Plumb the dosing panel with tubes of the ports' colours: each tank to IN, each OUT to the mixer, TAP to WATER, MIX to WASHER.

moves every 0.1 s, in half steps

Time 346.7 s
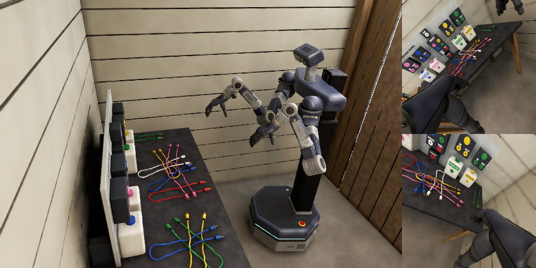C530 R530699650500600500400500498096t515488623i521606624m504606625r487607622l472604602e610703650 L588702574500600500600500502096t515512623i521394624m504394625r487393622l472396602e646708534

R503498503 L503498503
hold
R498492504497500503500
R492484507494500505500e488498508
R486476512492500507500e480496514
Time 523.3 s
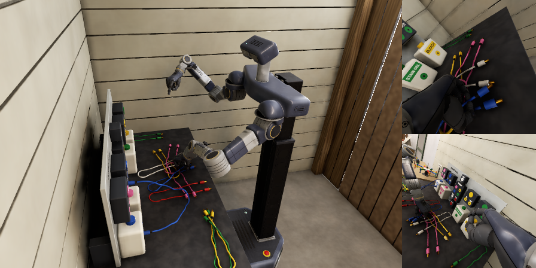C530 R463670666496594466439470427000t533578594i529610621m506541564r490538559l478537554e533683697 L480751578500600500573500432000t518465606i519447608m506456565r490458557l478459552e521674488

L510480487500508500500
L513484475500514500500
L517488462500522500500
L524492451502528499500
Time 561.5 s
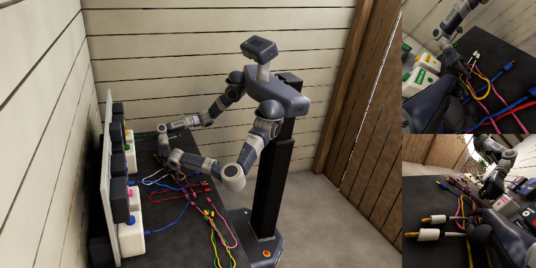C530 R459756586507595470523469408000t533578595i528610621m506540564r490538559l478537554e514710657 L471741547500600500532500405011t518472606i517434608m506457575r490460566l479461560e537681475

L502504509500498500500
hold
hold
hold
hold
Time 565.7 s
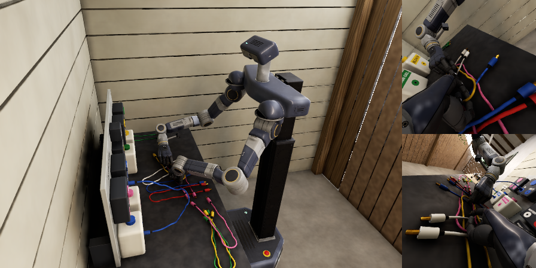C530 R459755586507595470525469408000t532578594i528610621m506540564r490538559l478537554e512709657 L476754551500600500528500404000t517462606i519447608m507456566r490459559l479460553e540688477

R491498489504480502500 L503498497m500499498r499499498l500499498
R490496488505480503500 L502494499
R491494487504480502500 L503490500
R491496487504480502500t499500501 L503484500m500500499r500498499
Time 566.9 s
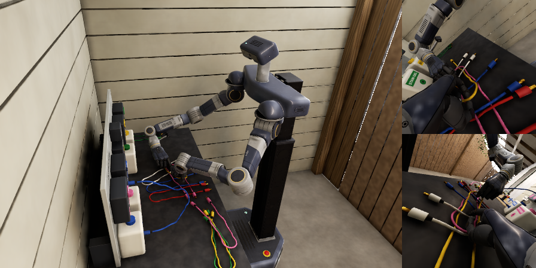C530 R454755581513597480552476418000t532578595i528610621m506540564r490538559l478537554e497698646 L480745544500600500528500404000t518462606i520447607m507455563r490457556l478459551e545684471

L517494467
L518494466
R503498500 L518494466
L518492469500498500500
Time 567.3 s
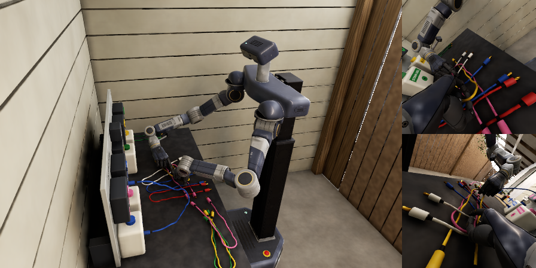C530 R454755581513597480552476418000t532578595i528610621m506540564r490538559l478537554e497698646 L483744536499600500528500404000t518462606i520447607m507455563r490457556l478459551e551684467

L518490472e522490486
L518488474500496500500
L515488477
L513490481499498498500
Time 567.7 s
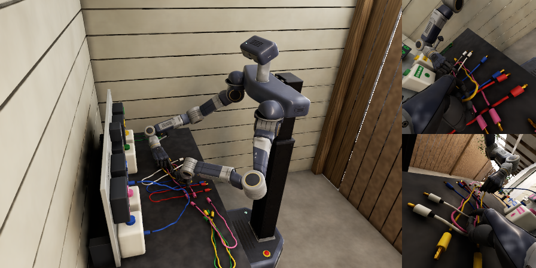C530 R454755581513597480552476418000t532578595i528610621m506540564r490538559l478537554e497698646 L487742530499600500530501405000t518462606i520447607m507455563r490457556l478459551e557682464

L510492487
hold
hold
hold
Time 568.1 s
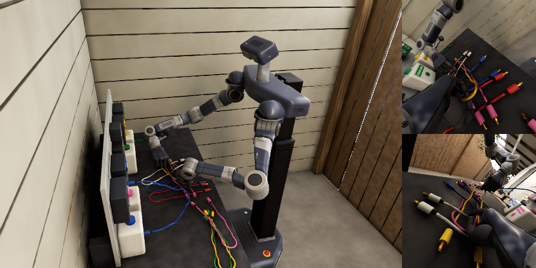C530 R454755581513597480552476418000t532578595i528610621m506540564r490538559l478537554e497698646 L488741529500600500531500405000t518462606i520447607m507455563r490457556l478459551e558682464

hold
hold
R503500503
hold
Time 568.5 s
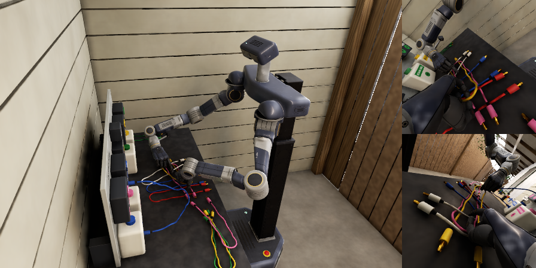C530 R454755581513597480552476418000t532578595i528610621m506540564r490538559l478537554e497698646 L488741529500600500531500405000t518462606i520447607m507455563r490457556l478459551e558682464

hold
hold
hold
hold
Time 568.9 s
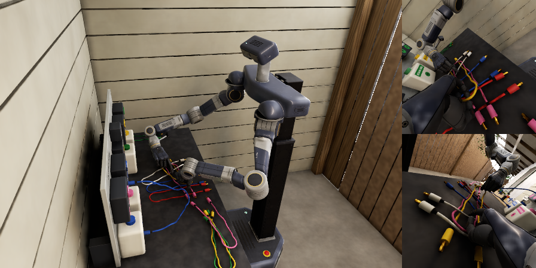C530 R454755581513597480552476418000t532578595i528610621m506540564r490538559l478537554e497698646 L488741528500600500531500405000t518462606i520447607m507455563r490457556l478459551e558682464

Rt501500500
hold
L503498500
L506494498501498502500
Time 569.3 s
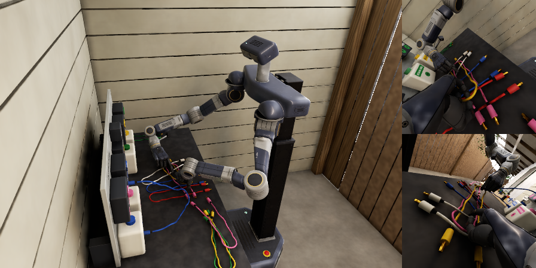C530 R454755581513597480552476418000t533578594i528610621m506540564r490538559l478537554e497698646 L488741529500600500531500405000t518462606i520447607m507455563r490457556l478459551e558682464

L508490493
L509486489
L511480488
Rt499499500 L512478487
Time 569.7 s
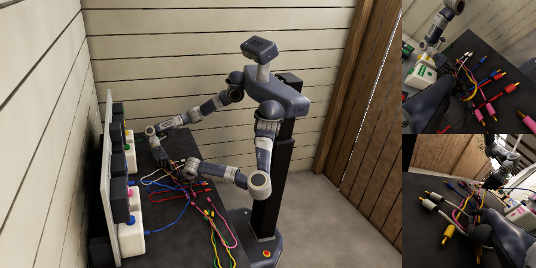C530 R454755581513597480552476418000t533578594i528610621m506540564r490538559l478537554e497698646 L489738526499600500531501405000t518462606i520447608m507455563r490457556l478459551e561681462

L514480488497498500500
L514480488
Ri501500500 L512480487500498500500
L512478487e513484491
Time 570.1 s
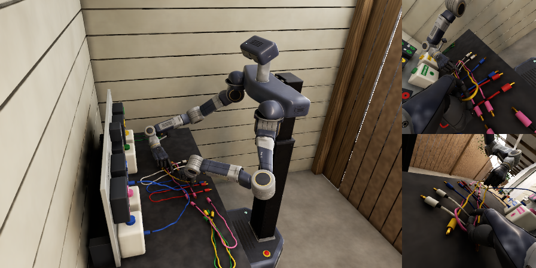C530 R454755581513597480552476418000t532578594i528610621m506540564r490538559l478537554e497698646 L492734523499600499533500406000t518461606i520447608m507455563r490457556l478459551e565679461

L512476487500498500500e512484492
Rt500500501 L509474489500498500500e510488494
L509474492500498500500e508486493
L508472493500498500500
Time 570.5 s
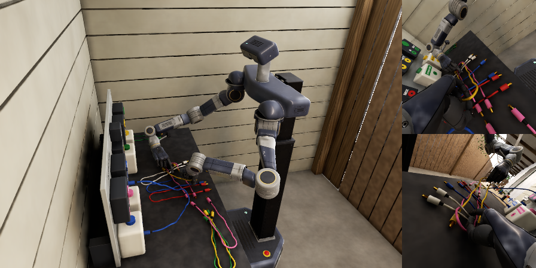C530 R454755581513597480552476418000t532578594i529610621m506540564r490538559l478537554e497698646 L493729521499600500534500406000t518461606i520447608m507455563r490457556l478459551e568675459

L508470493500498500500
Rt500499501 L509470492500498500500
Ri499499500 L509470492500498500500
L509470495502498499500
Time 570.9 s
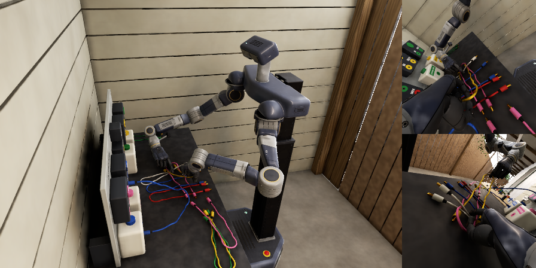C530 R454755581513597480552476418000t532578595i529610621m506540564r490538559l478537554e497698646 L495722519499600500536500407000t518461606i520447608m507455563r490457556l478459551e570672458

L508468493500498500500
Ri500499501 L509468492500498500500
L509466492500498500500
L509466492500498500500e506478495
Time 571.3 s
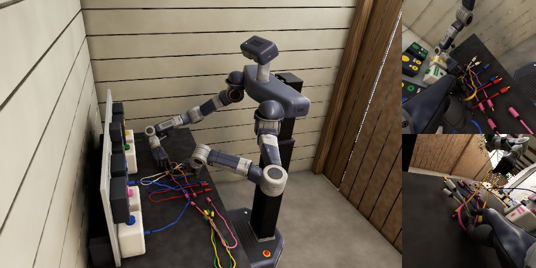C530 R454755581513597480552476418000t532578595i528611621m506540564r490538559l478537554e497698646 L496715517499600500538500407000t518461606i520447608m507455563r490457556l478459551e572670457

Rt501500500 L509466492500498500500
L509466492500496500500
Ri500497501 L511466491
L509464492
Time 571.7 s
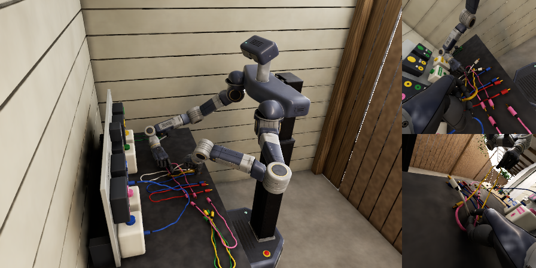C530 R454755581513597480552476418000t533578594i528611621m506540564r490538559l478537554e497698646 L498708515499600500540500408000t518461606i520447608m507455563r490457556l478459551e574666456

L509466492500498500500
L509466492
Rt499500500 L509464492500496500500e507480496
Ri501497501 L509466492e507478496
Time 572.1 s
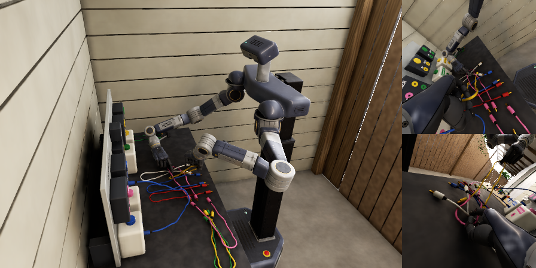C530 R454755581513597480552476418000t533578595i528610621m506540564r490538559l478537554e497698646 L500701513499600500542500409000t518461606i520447608m507455563r490457556l478459551e576662455

L509468492500498500500e506482498
Ri500499500 L508474493502498499500
L505482496
L503490500500498500500
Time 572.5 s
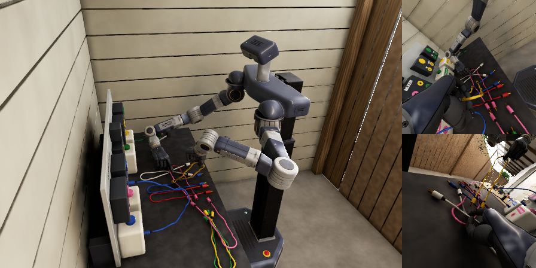C530 R454755581513597480552476418000t532578595i529609622m506540564r490538559l478537554e497698646 L501695511499600500543500410000t518461606i520447608m507455563r490457556l478459551e578659455

Ri500501500
hold
hold
hold
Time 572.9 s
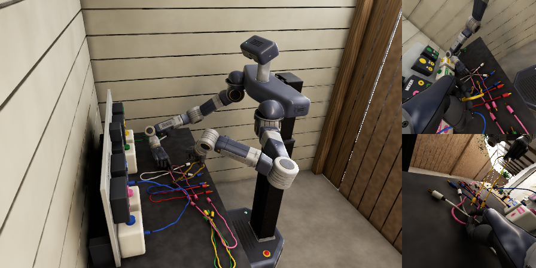C530 R454755581513597480552476418000t532578595i529610622m506540564r490538559l478537554e497698646 L501695512499600500544500410000t518461606i520447608m507455563r490457556l478459551e578659455

hold
hold
R500490500 L503490503500502500500
R499480498500502500500 L504478505500504500500
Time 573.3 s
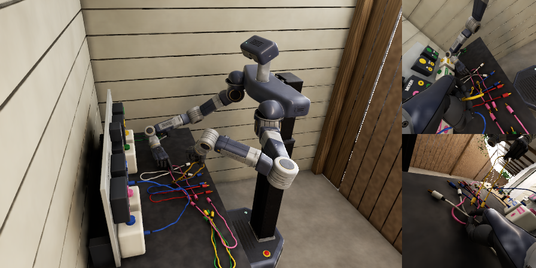C530 R454754581513597480552476418000t532578595i529610622m506540564r490538559l478537554e497698646 L501694512499600500543500410000t518461606i520447608m507455563r490457556l478459551e578659455

R496458495499506498500e496490514 L505462506500506500500
R499438493497510500500e498492525 L507448508500508500500
R503420495497514500500 L506438513500510500500
R510408499497518500500e504502517 L506436519500512500500e472460501
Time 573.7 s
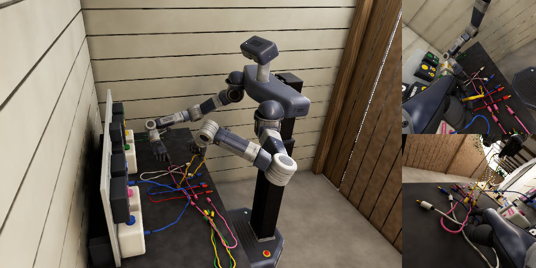C530 R454744580512597478547475415000t532578595i529610622m506540564r490538559l478537554e497697651 L502686513499600500539500408000t518461606i520447608m507455563r490457556l478459551e575654455

R516402513499518498500e515498542 L504436526500512500500
R519402528497518500500e514492554 L502438530500510500500
R518408545497518500500e519494553 L500444531499508498500
R514414559497516497500e519492547 L501450528500508500500
